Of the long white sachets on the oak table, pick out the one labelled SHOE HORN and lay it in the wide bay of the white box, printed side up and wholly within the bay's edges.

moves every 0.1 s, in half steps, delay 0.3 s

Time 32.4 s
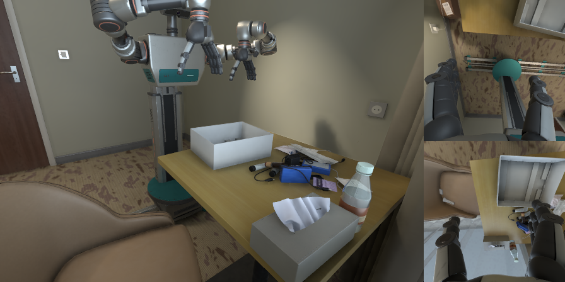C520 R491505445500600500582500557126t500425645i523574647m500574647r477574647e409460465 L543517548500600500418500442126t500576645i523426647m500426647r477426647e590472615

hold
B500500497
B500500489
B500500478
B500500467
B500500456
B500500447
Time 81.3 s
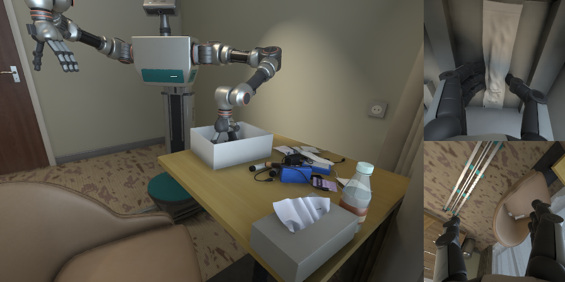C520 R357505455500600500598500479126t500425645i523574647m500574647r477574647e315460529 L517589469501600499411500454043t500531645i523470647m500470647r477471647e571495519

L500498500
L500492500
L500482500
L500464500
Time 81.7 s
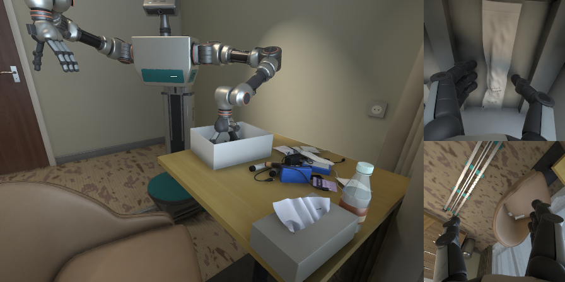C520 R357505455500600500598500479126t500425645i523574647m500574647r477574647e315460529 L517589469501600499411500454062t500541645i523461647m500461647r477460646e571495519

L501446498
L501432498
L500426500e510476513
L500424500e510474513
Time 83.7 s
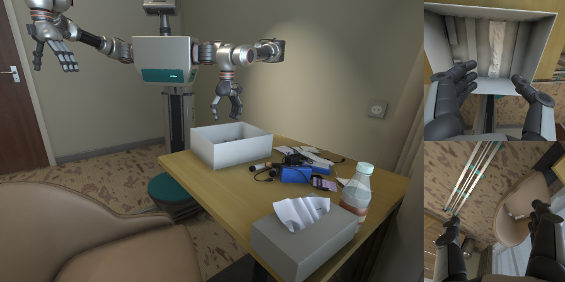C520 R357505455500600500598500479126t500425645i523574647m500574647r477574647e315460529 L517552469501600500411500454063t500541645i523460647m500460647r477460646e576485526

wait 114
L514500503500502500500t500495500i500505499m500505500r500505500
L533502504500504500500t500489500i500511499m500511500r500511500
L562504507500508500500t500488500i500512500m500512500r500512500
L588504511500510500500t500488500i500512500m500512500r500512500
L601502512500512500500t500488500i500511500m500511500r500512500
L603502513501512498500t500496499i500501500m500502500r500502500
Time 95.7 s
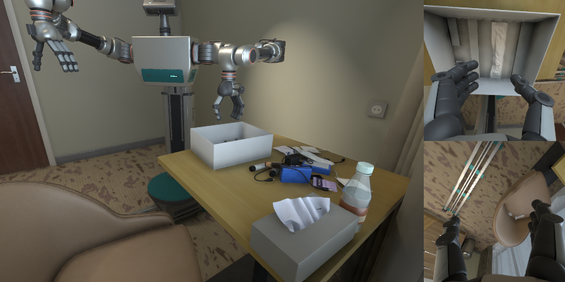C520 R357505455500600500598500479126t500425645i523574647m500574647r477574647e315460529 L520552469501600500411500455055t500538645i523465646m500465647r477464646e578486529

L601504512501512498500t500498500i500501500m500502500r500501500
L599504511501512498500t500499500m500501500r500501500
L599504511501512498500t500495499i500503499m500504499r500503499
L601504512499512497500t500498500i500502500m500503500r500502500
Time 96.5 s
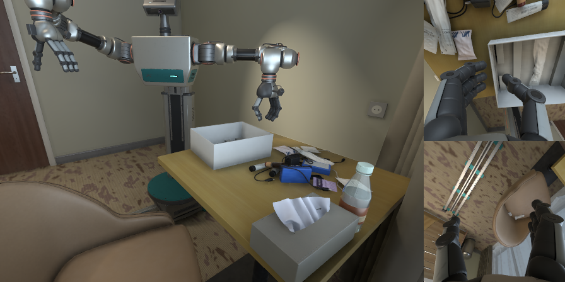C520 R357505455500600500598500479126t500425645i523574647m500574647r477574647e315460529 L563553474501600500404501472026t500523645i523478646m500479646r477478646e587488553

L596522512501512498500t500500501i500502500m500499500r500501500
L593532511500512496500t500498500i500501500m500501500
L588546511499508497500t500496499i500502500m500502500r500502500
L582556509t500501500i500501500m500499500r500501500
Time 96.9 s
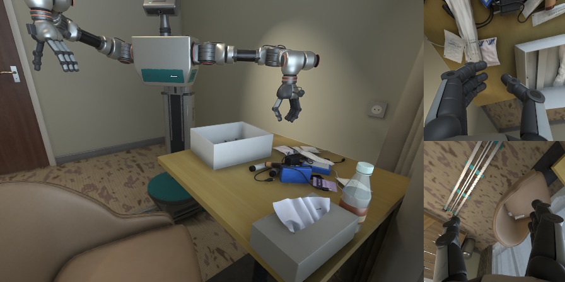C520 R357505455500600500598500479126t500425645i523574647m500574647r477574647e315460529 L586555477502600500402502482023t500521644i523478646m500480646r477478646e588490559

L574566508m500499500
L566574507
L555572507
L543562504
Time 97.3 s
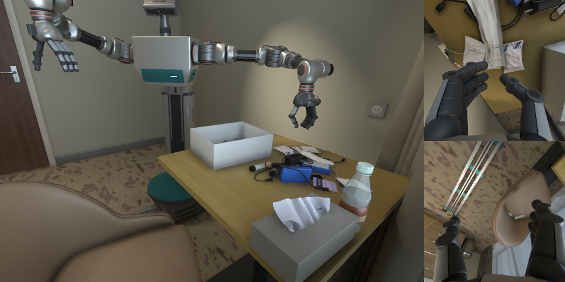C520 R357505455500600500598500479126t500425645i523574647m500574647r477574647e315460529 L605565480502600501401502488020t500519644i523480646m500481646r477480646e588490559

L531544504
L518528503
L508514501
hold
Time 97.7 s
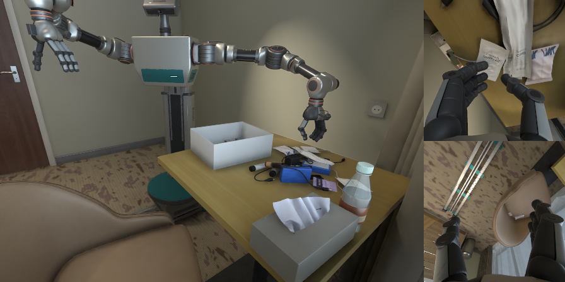C520 R357505455500600500598500479126t500425645i523574647m500574647r477574647e315460529 L618580481502600501401502488023t500521645i523480646m500480646r477480646e587491552

hold
hold
hold
hold
hold
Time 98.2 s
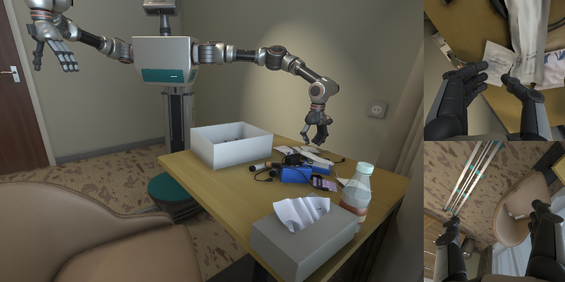C520 R357505455500600500598500479126t500425645i523574647m500574647r477574647e315460529 L620583481503600500401503488023t500521645i523480646m500480646r477480646e586492550

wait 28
L500510500
L500520500
L502526501
L500524500
L500520500
L500516500
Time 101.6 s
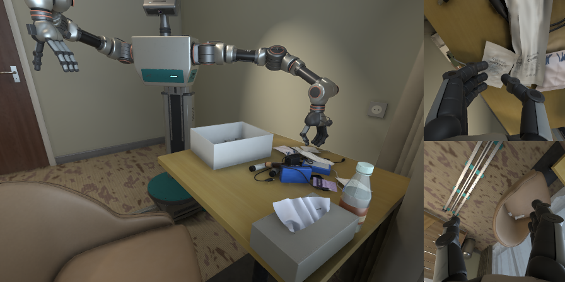C520 R357505455500600500598500479126t500425645i523574647m500574647r477574647e315460529 L620585482503600500401503488023t500521645i523480646m500480646r477480646e586492549

L500510500
L500506500
L500504500
hold
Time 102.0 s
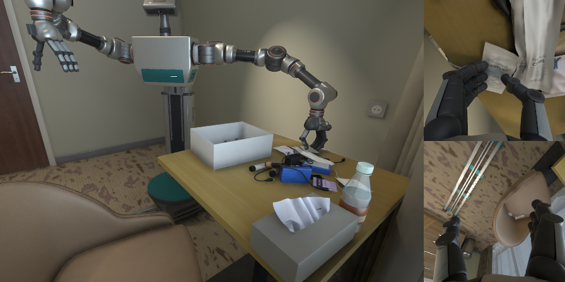C520 R357505455500600500598500479126t500425645i523574647m500574647r477574647e315460529 L621590482503600500401503488023t500521645i523480646m500480646r477480646e585493547

hold
hold
hold
Lt500501501i500500501
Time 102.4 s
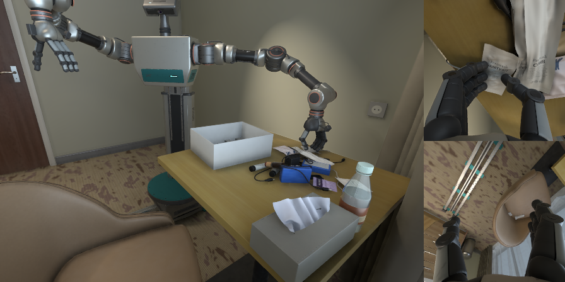C520 R357505455500600500598500479126t500425645i523574647m500574647r477574647e315460529 L620591482503600500401503488023t500521644i523480646m500480646r477480646e585493546

Lm500499501
hold
L500504500501494498500i500499500
L500504500501486498500
L502504501500478500500
L503504499500472500500
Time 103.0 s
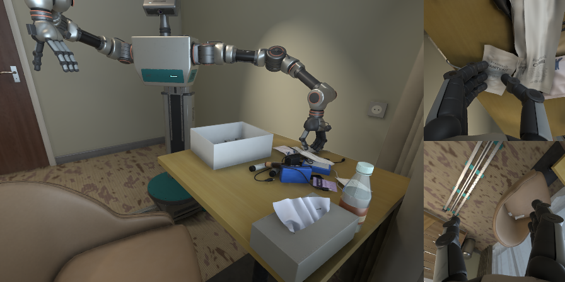C520 R357505455500600500598500479126t500425645i523574647m500574647r477574647e315460529 L620591482503600500401503487023t500521645i523480647m500480647r477480646e585493546

L503504499500468500500
L502504501500464500500
L502504501500464500500
L504504501500464500500m500500499
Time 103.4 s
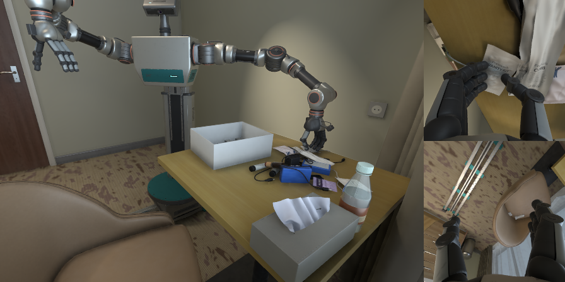C520 R357505455500600500598500479126t500425645i523574647m500574647r477574647e315460529 L621590482503600501405503470024t500521645i523481646m500480647r477480646e585493546

L504504501500464500500
L502504501502462501500
L502504501503462499500i500498500
L504504501501464498500i500498501
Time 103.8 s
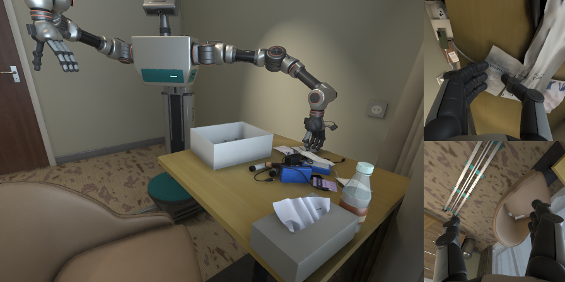C520 R357505455500600500598500479126t500425645i523574647m500574647r477574647e315460529 L621590482503600501416503446024t500522645i523481646m500480647r477480646e585493546

L503504503500466500500i500497501
L503504503500468500500
L504504501500472500500
L502504501500480500500t500502500
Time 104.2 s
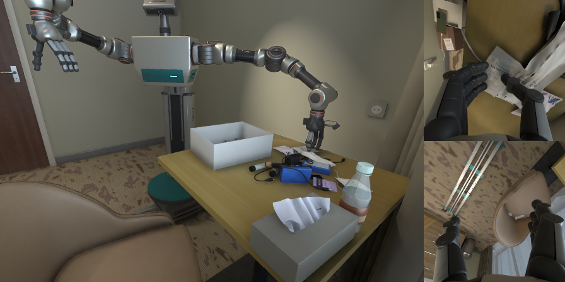C520 R357505455500600500598500479126t500425645i523574647m500574647r477574647e315460529 L621590482502600502434503425024t500521645i523481646m500480646r477480646e585493545

L503504499501488498500
hold
hold
hold
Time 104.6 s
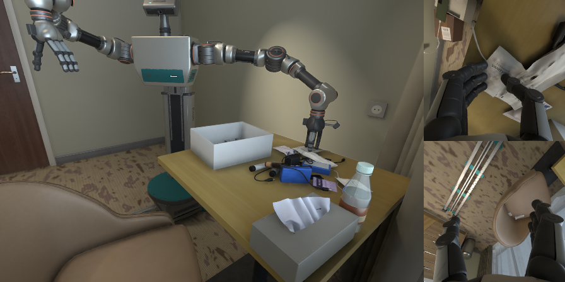C520 R357505455500600500598500479126t500425645i523574647m500574647r477574647e315460529 L621591483502600502448503415024t500522645i523479647m500480646r477480646e585493546

hold
Lt500501501
hold
Li500499500
hold
Li500500501
hold
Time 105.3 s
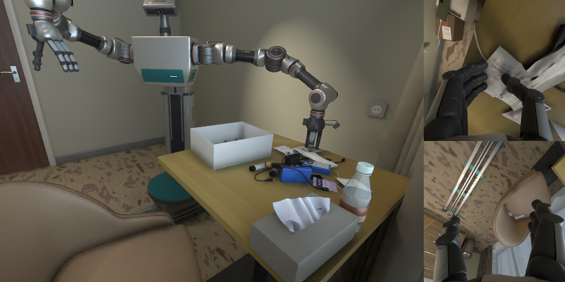C520 R357505455500600500598500479126t500425645i523574647m500574647r477574647e315460529 L621591482502600502449503414024t500522645i523479647m500480646r477480646e585494545

hold
hold
Li500500499
hold
hold
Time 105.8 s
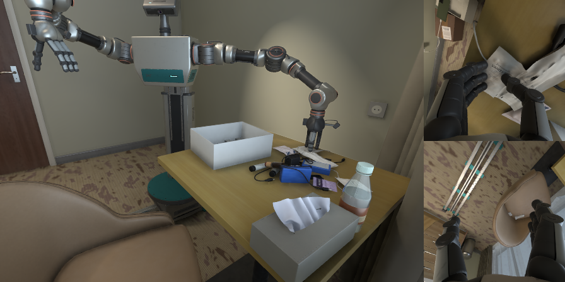C520 R357505455500600500598500479126t500425645i523574647m500574647r477574647e315460529 L621591482502600502449503414024t500522645i523480647m500480646r477480646e585494545

hold
hold
hold
hold
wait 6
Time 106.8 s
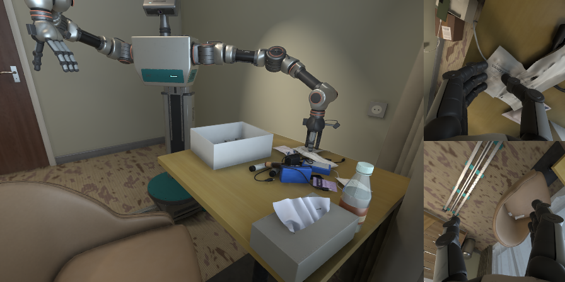C520 R357505455500600500598500479126t500425645i523574647m500574647r477574647e315460529 L621591482502600502449503414024t500522645i523480646m500480646r477480646e585494545

hold
hold
hold
hold
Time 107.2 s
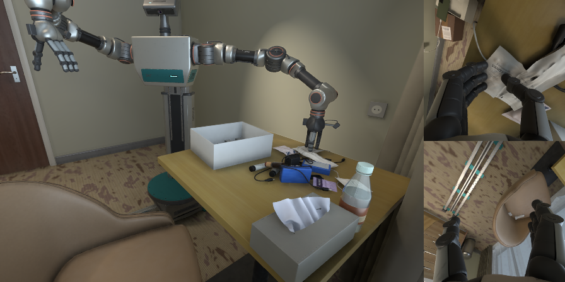C520 R357505455500600500598500479126t500425645i523574647m500574647r477574647e315460529 L621591482502600502449503414024t500522645i523480646m500480646r477480646e585494545

hold
hold
hold
hold
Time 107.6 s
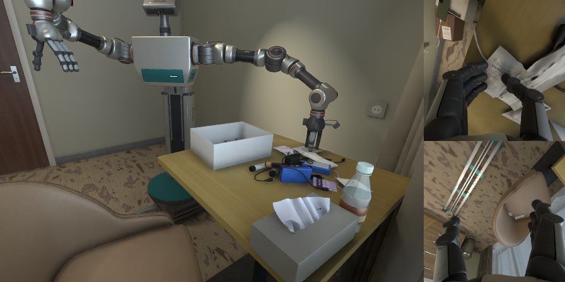C520 R357505455500600500598500479126t500425645i523574647m500574647r477574647e315460529 L621591482502600502449503414024t500522645i523480646m500480646r477480646e585494545

hold
hold
hold
Lt500500501
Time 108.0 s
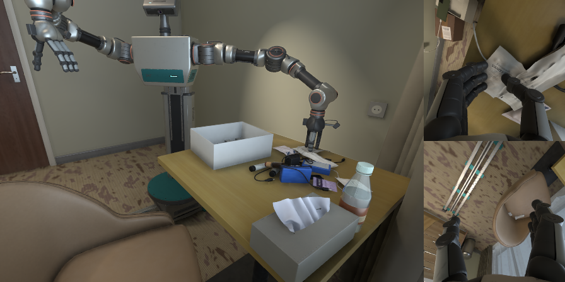C520 R357505455500600500598500479126t500425645i523574647m500574647r477574647e315460529 L621591482502600502449503414024t500522645i523480646m500480646r477480646e585494545

Lt500500501
Lt500500499
L502504501t500500499
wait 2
Lm500499500
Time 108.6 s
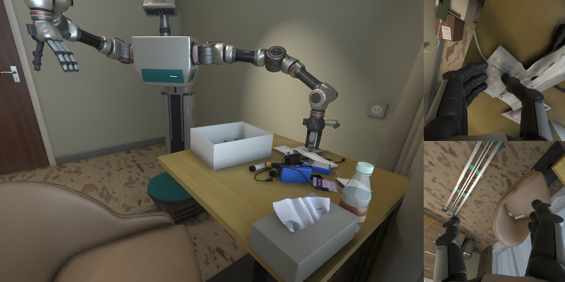C520 R357505455500600500598500479126t500425645i523574647m500574647r477574647e315460529 L621591482502600502449503414024t500522645i523480646m500480646r477480646e585493545

Lt500497500i500501500m500501500r500501500
Lt500495499i500502500m500502500r500502500
hold
Li500502500m500502500r500502500
Lt500498500
Lt500499500
hold
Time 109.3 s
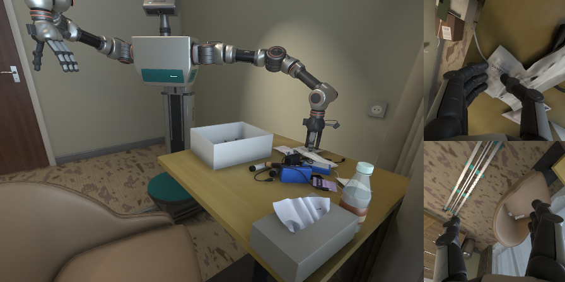C520 R357505455500600500598500479126t500425645i523574647m500574647r477574647e315460529 L621591482502600502449503414021t500520644i523481646m500481646r477481646e585494545

Lt500500501
hold
hold
hold
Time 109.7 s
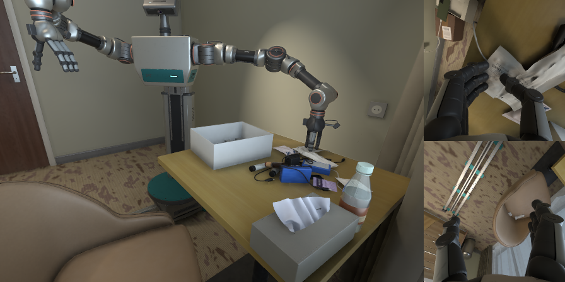C520 R357505455500600500598500479126t500425645i523574647m500574647r477574647e315460529 L621591482503600502449503414019t500519644i523482646m500482646r477482646e585494545

hold
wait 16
L499502502502494501500
L499502504502488501500
L499504504500480500500
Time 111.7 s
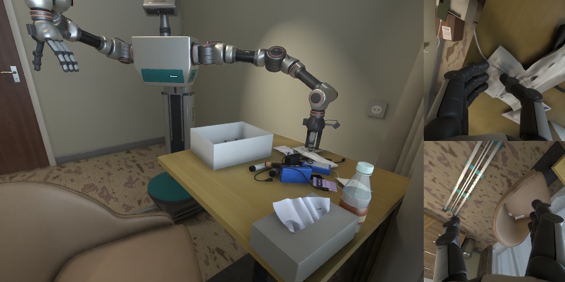C520 R357505455500600500598500479126t500425645i523574647m500574647r477574647e315460529 L621591482502600502449503414019t500519645i523482646m500482646r477482646e585493545

L498504506500474500500
L497502507500472500500
L497504507500470500500
L495504507500470500500
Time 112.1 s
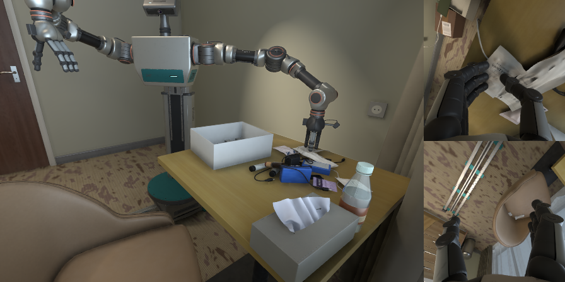C520 R357505455500600500598500479126t500425645i523574647m500574647r477574647e315460529 L621591483502600503456503410019t500519645i523482646m500482646r477482646e585493546

L495502507502470501500
L495502507502472501500
L496504505503474499500
L499504504503480499500
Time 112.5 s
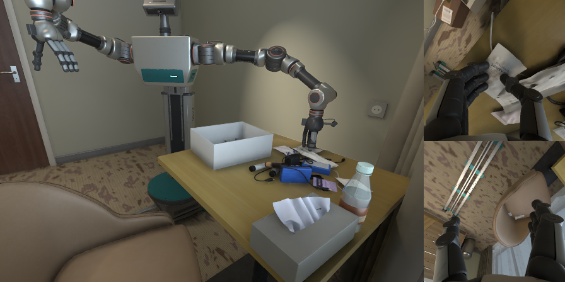C520 R357505455500600500598500479126t500425645i523574647m500574647r477574647e315460529 L620591484501600502477503403020t500520645i523482646m500482646r477482646e585493547

L499504504500488500500
L499504502500494500500
L501502503
hold
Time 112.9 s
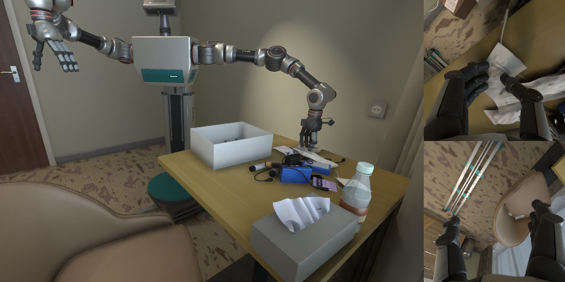C520 R357505455500600500598500479126t500425645i523574647m500574647r477574647e315460529 L619590485501600503496503400020t500520645i523482646m500482646r477482646e585493548

hold
hold
hold
hold
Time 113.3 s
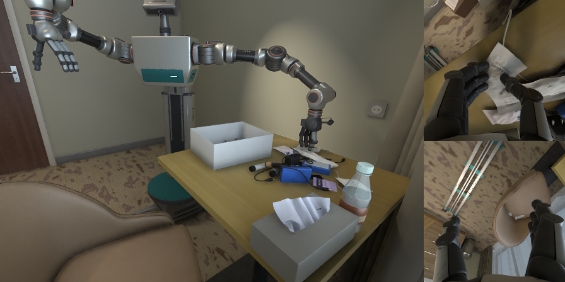C520 R357505455500600500598500479126t500425645i523574647m500574647r477574647e315460529 L619590485501600503498503400020t500520645i523482646m500482646r477482646e586493549

hold
hold
hold
hold
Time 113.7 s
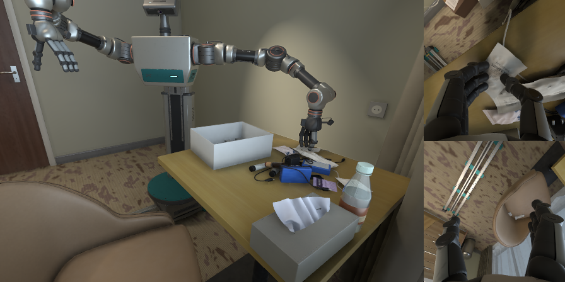C520 R357505455500600500598500479126t500425645i523574647m500574647r477574647e315460529 L619590485501600503498503400020t500520645i523482646m500482646r477482646e586493549

hold
hold
hold
hold
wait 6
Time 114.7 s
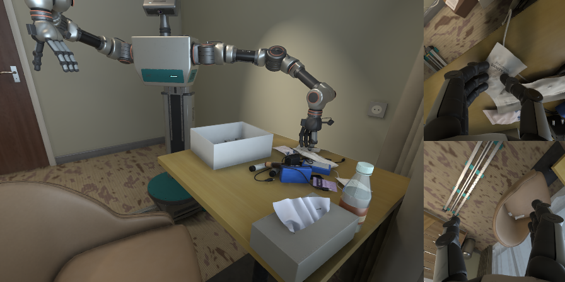C520 R357505455500600500598500479126t500425645i523574647m500574647r477574647e315460529 L619590485501600503498503400020t500520645i523482646m500482646r477482646e586493549

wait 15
L500498500
L500492500t500501499i500499500m500499500r500499500
L501482498t500506499i500494500m500494500r500494500
L501472498t500514500i500486500m500486500r500486500
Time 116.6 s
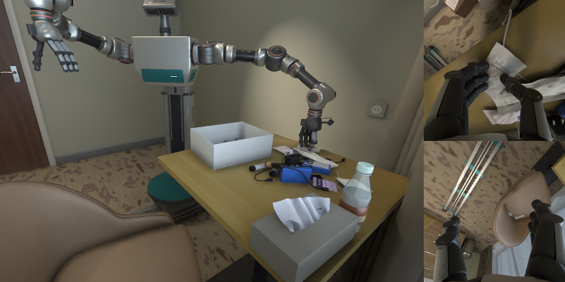C520 R357505455500600500598500479126t500425645i523574647m500574647r477574647e315460529 L619590485501600503498503400019t500519645i523482646m500482646r477482646e586493549

L500456500t500519500i500482500m500482500r500482500
L499442502i500486500m500486500r500486500
L500426500
L500416500i500496500r500496500
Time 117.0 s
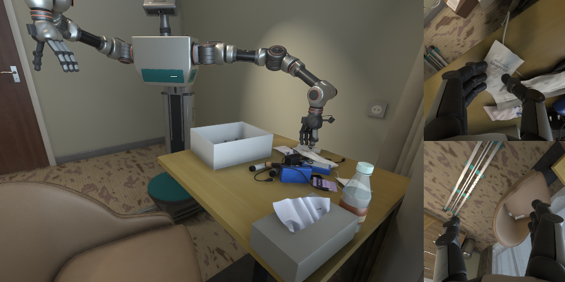C520 R357505455500600500598500479126t500425645i523574647m500574647r477574647e315460529 L619587485501600503498503400030t500524645i523476647m500476646r477476647e586492550

L500412500
L499412497
L501424498
L500440500
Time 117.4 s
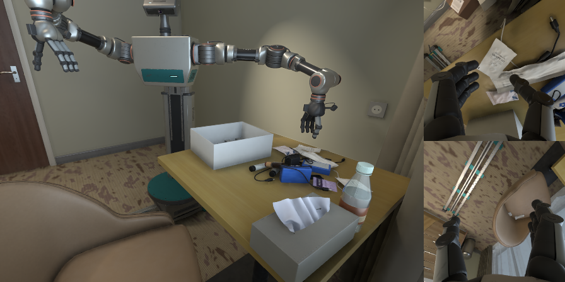C520 R357505455500600500598500479126t500425645i523574647m500574647r477574647e315460529 L619571485501600503498503400057t500538645i523463647m500463646r477463647e588489557

L500460500e501504503
L500474500
hold
L500496500
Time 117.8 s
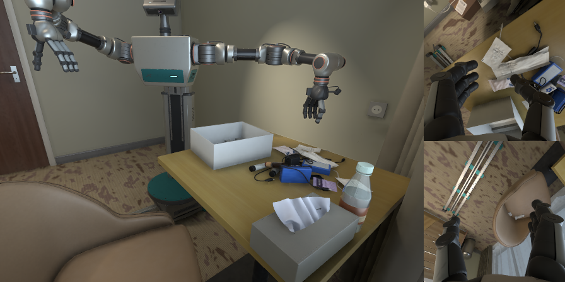C520 R357505455500600500598500479126t500425645i523574647m500574647r477574647e315460529 L619554485501600503498503400059t500539644i523462647m500463646r477462647e588488560

hold
hold
hold
hold
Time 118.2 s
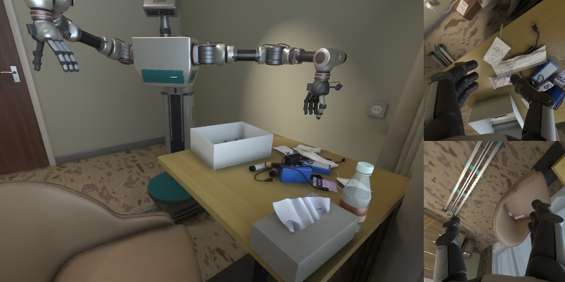C520 R357505455500600500598500479126t500425645i523574647m500574647r477574647e315460529 L619551485501600503498503400059t500539644i523462647m500463646r477462647e588488560

hold
hold
hold
hold
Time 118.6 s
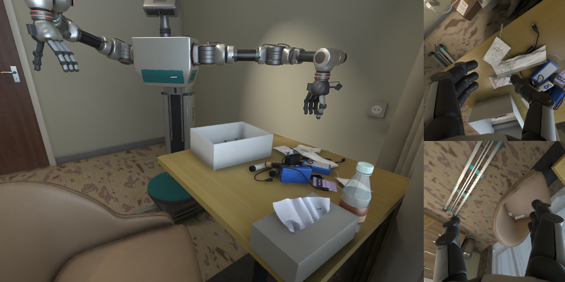C520 R357505455500600500598500479126t500425645i523574647m500574647r477574647e315460529 L619551485501600503498503400059t500539644i523462647m500463646r477462647e588488560

hold
hold
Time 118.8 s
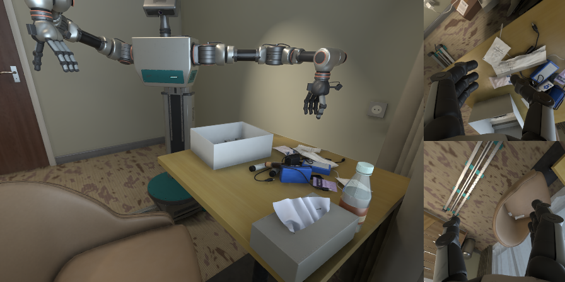C520 R357505455500600500598500479126t500425645i523574647m500574647r477574647e315460529 L619551485501600503498503400059t500539644i523462647m500463646r477462647e588488560

hold
hold
hold
hold
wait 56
done
